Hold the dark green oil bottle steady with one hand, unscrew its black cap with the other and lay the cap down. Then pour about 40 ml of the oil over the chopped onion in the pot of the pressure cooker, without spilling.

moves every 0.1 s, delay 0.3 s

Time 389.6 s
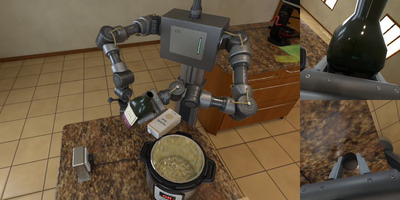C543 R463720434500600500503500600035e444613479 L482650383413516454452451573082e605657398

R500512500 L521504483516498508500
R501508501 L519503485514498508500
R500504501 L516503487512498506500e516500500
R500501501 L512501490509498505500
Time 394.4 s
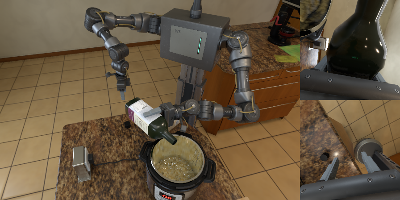C543 R458698468500600500503500600063e424597508 L492655375408501461499400501082e617675407

hold
hold
hold
hold
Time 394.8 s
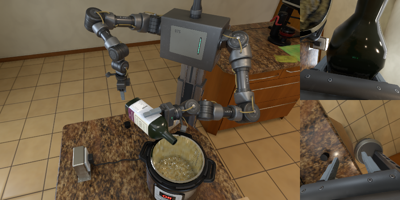C543 R458698468500600500503500600063e424597508 L492655375408501461499400501082e617675407

hold
hold
hold
hold
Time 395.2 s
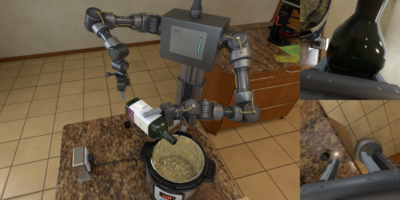C543 R458698468500600500503500600063e424597508 L492655375408501461499400501082e617675407

L501496501501500501500
L501493500502499503500
L501492500503499503500
L500493501503500503500
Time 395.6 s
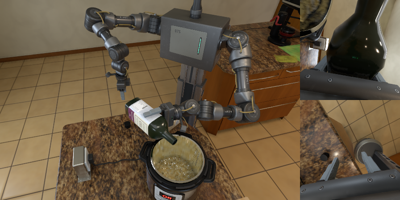C543 R458698468500600500503500600063e424597508 L492655375408501461499400500082e617675407

L501494501
L501495501502500502500
hold
L500496501501500501500
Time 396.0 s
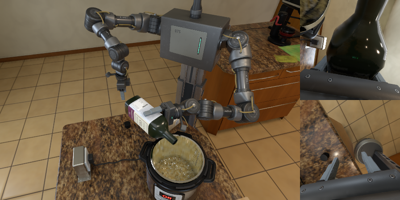C543 R458698468500600500503500600063e424597508 L492653375408499460503400497082e616675408

hold
hold
hold
hold
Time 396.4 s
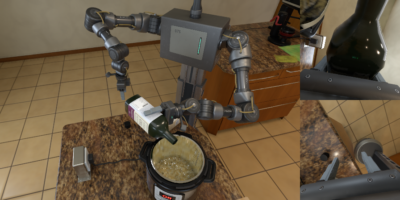C543 R458698468500600500503500600063e424597508 L492652375408498460504400495082e616675408

hold
hold
hold
hold
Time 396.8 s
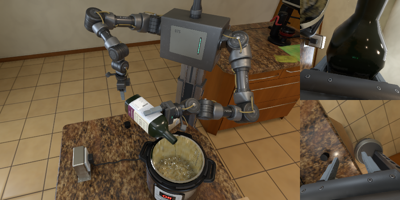C543 R458698468500600500503500600063e424597508 L492652375408498460504400495082e616675408

hold
hold
hold
hold
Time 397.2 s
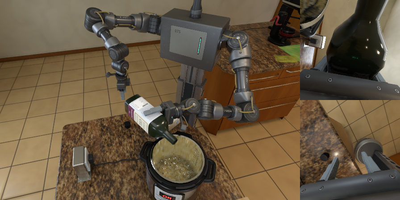C543 R458698468500600500503500600063e424597508 L492652375408498460504400495082e616675408

hold
hold
hold
L501496500502500502500
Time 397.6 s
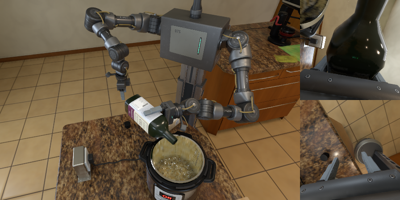C543 R458698468500600500503500600063e424597508 L492652375408498460504400495082e616675408

L501495500503500503500
hold
hold
hold
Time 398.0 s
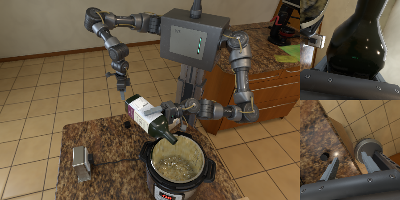C543 R458698468500600500503500600063e424597508 L492651375408497460506400493082e616675408

hold
hold
hold
hold
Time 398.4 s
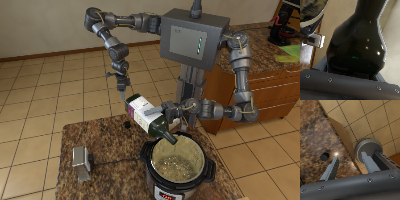C543 R458698468500600500503500600063e424597508 L492651375408497460506400493082e616676408

hold
hold
hold
hold
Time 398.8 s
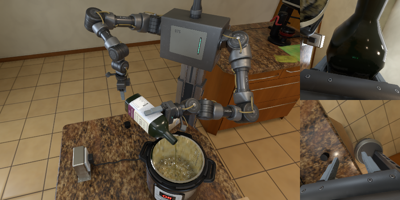C543 R458698468500600500503500600063e424597508 L492651375408497460506400493082e616676408

hold
hold
hold
hold
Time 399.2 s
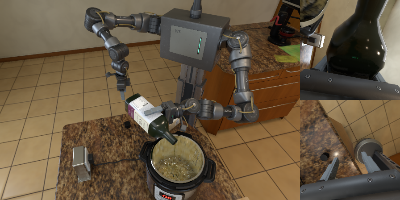C543 R458698468500600500503500600063e424597508 L492651375408497460506400493082e616676408

hold
hold
hold
hold
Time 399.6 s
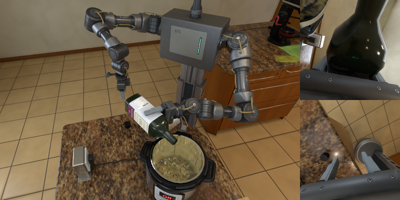C543 R458698468500600500503500600063e424597508 L492651375408497460506400493082e616676408

hold
hold
hold
hold
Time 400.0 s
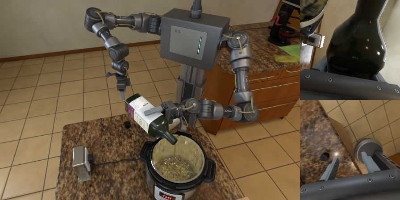C543 R458698468500600500503500600063e424597508 L492651375408497460506400493082e616676408

hold
hold
L501499501499500500500
L501506501494500495500
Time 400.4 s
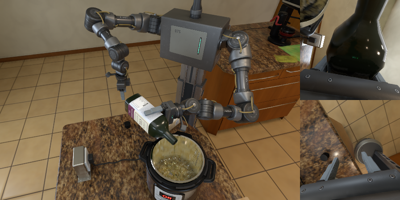C543 R458698468500600500503500600063e424597508 L492651375408497460506400493082e616676408

L500513501489500490500
L501514500486500488500
L502510499486500488500
L504502497486500488500
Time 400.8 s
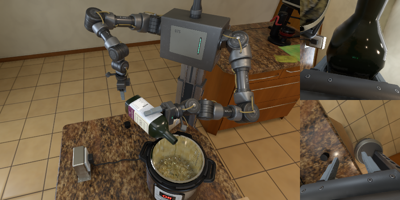C543 R458698468500600500503500600063e424597508 L492654375408501460499400502082e617675407

L506496496486500488500
L507492494486500488500
L507492494486500488500
L504493495486501489500
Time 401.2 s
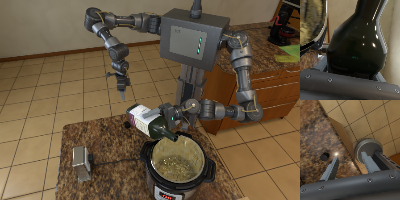C543 R458698468500600500503500600063e424597508 L493657373409509459480405523082e619669404

L498495499486502489500
L486499505486503490500
L475503511485506492500e479491495
L468507515486507492500
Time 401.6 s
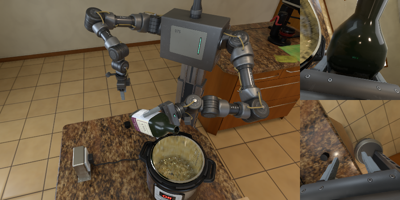C543 R458698468500600500503500600063e424597508 L495655371411516457464417543082e619662400

L466508516485508492500
R500499501 L464510517485508493500
L463513518485508493500
L462515519486508492500
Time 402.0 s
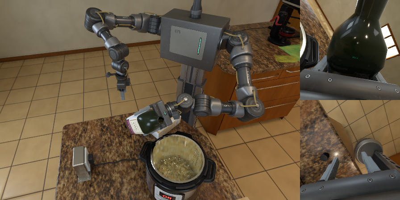C543 R458698468500600500503500600063e424597508 L482658376410519462459435564082e609659398

L460518519486508492500
L458522520485508492500
L456525521485508492500
L456526520486508493500
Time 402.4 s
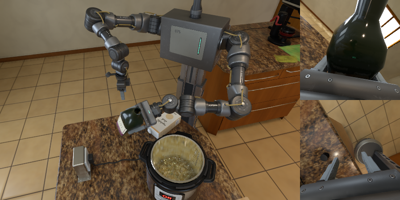C543 R458698468500600500503500600063e424597508 L465665383408522468461456581082e594658400

L457527521487507493500
L458529521487507493500
L459529519487507493500
L468530515490505494500
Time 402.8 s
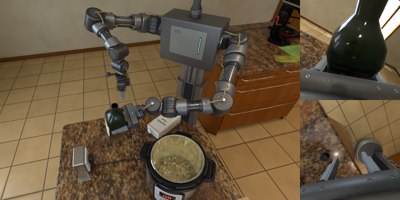C543 R457698468500600500503500600063e424597508 L446677391407526473468480592082e575657407

L478529511493503496500
L489528507496502497500
L495524504
L500518502
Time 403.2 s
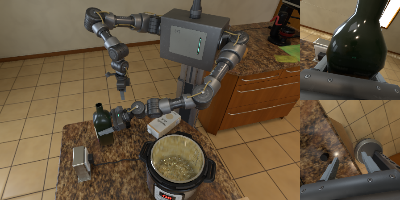C543 R457698469500600500503500600063e424597508 L431690398407529476474498597082e558657419

L501513502500500500500
L501507500
L500504501
hold
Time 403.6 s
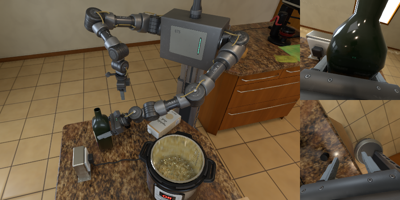C543 R457698468500600500503500600063e424597508 L430699399408530477475499597082e554660425

hold
hold
hold
hold
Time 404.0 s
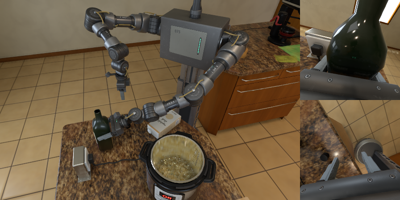C543 R457698468500600500503500600063e424597508 L430701399408530477475500597082e554661426

L501498500499500500500
hold
L502498500
hold
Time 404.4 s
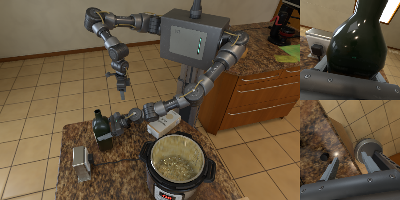C543 R457698468500600500503500600063e424597508 L430701399408530477475500597082e554661426

L501498500
hold
hold
hold
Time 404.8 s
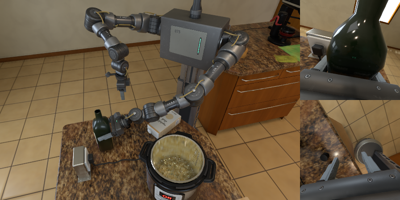C543 R457698468500600500503500600063e424597508 L430701398408530476475500597082e554661426

hold
L501499500500500500528
hold
hold
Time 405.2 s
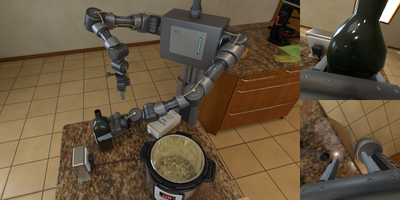C543 R457698468500600500503500600063e424597508 L430701399408530476475500597082e554661426

hold
hold
hold
L504500501
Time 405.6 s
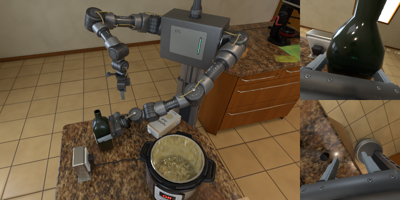C543 R458698469500600500503500600063e424597508 L430700399408530476475500597110e554660426

L511497503
L520494506
L529492508501500499500
L537488510
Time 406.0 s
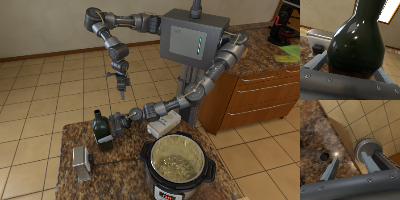C543 R457698469500600500503500600063e424597508 L432700399408530476475500597110e557661423

L540482511
L539479510
L532478509
L524480507
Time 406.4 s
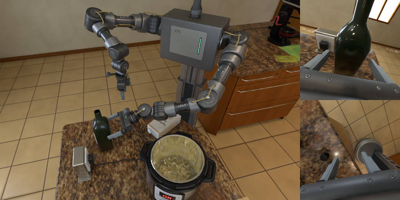C543 R458698468500600500503500600063e424597508 L446695403408531476475500597110e573662411

L517484505
L511489503
hold
L501498500
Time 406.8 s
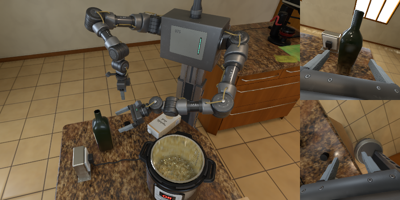C543 R458698469500600500503500600063e424597508 L458687406408531476475500597110e584660404

hold
hold
hold
hold
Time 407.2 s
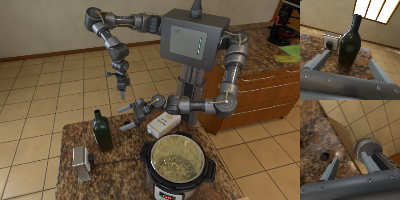C543 R458698469500600500503500600063e424597508 L459685406408531477475500597110e585659404

L500501499
hold
hold
hold
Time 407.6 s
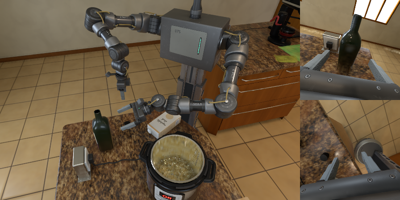C543 R458698469500600500503500600063e424597508 L459686406408531477475500597110e585659404

hold
hold
hold
hold
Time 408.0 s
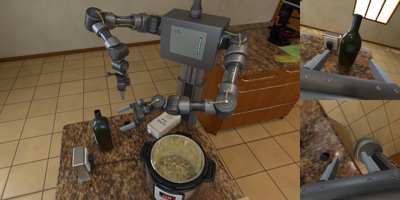C543 R458698469500600500503500600063e424597508 L459686406408531477475500597110e585659404

hold
hold
hold
hold
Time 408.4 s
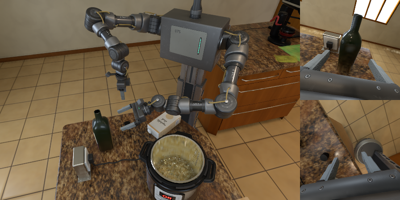C543 R458698469500600500503500600063e424597508 L459686406408531477475500597110e585659404

hold
hold
hold
hold
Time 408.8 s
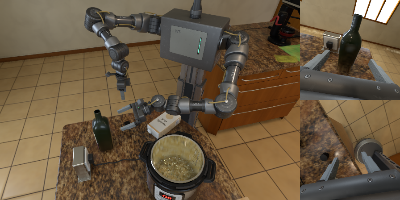C543 R458698469500600500503500600063e424597508 L459686406408531477475500597110e585659404

hold
hold
hold
hold
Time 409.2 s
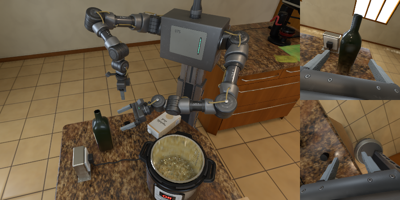C543 R458698469500600500503500600063e424597508 L459686406408531477475500597110e585659404

hold
hold
hold
hold
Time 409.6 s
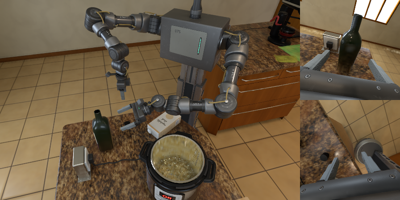C543 R458698469500600500503500600063e424597508 L459686406408531477475500597110e585659404

hold
hold
hold
hold
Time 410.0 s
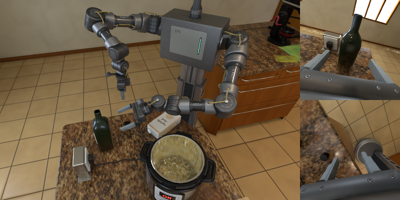C543 R458698469500600500503500600063e424597508 L459686406408531477475500597110e585659404

hold
hold
hold
hold
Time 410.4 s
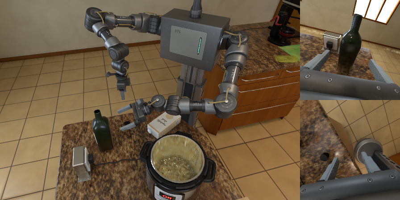C543 R458698469500600500503500600063e424597508 L459686406408531477475500597110e585659404

hold
hold
hold
hold
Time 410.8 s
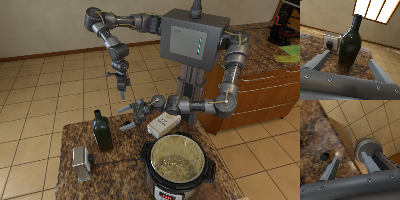C543 R458698469500600500503500600063e424597508 L459686406408531477475500597110e585659404

hold
hold
hold
hold
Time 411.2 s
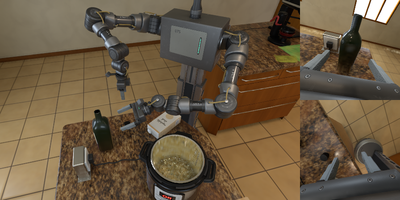C543 R458698469500600500503500600063e424597508 L459686406408531477475500597110e585659404

hold
hold
hold
hold
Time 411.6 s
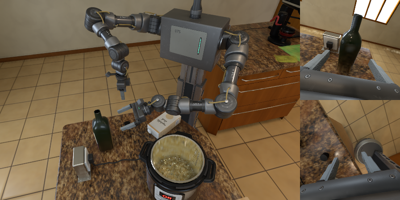C543 R458698469500600500503500600063e424597508 L459686406408531477475500597110e585659404

hold
hold
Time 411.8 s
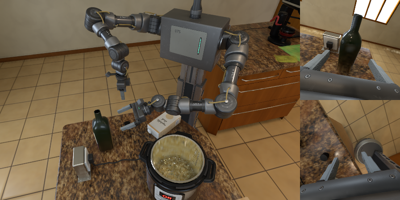C543 R458698469500600500503500600063e424597508 L459686406408531477475500597110e585659404

hold
hold
hold
hold
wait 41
done
